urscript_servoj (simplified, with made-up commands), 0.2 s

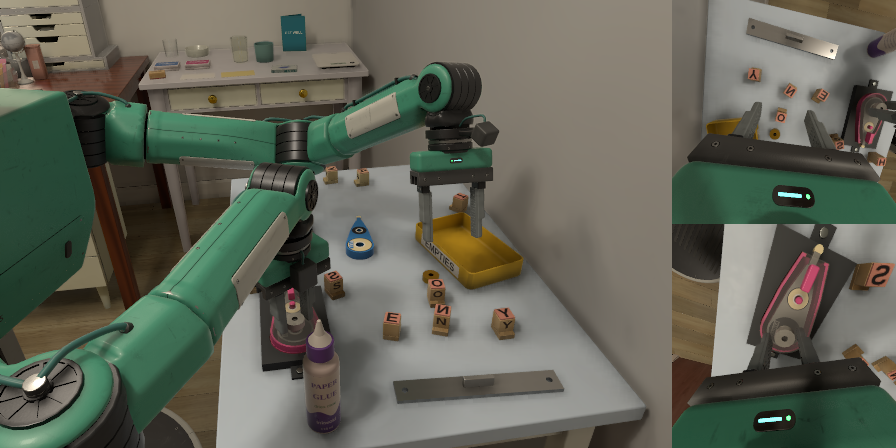R joints 89 11 -86 96 -92 94 -58, 523 61 51, 1 0 -100, 60 80 0, 36. L joints 76 26 -46 72 75 -103 -30, 738 185 153, 12 -33 -94, -93 -37 1, 64. Torso joints 468. Base. Camera 734 -500 560, -21 84 -51, 97 24 -2
right: servoj([1.5474, 0.1893, -1.5041, 1.6822, -1.6009, 1.6376, -1.0110])
right: rq_move(172)
left: servoj([1.3267, 0.4604, -0.7945, 1.2610, 1.3094, -1.8028, -0.5294])
left: rq_move(106)
set_torso([0.468])
set_base([0.000, 0.000, 0.0000])

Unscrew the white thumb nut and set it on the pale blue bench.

right: servoj([1.5407, 0.1912, -1.4976, 1.6815, -1.6036, 1.6376, -0.5468])
right: rq_move(171)
set_base([0.000, 0.000, 0.0002])
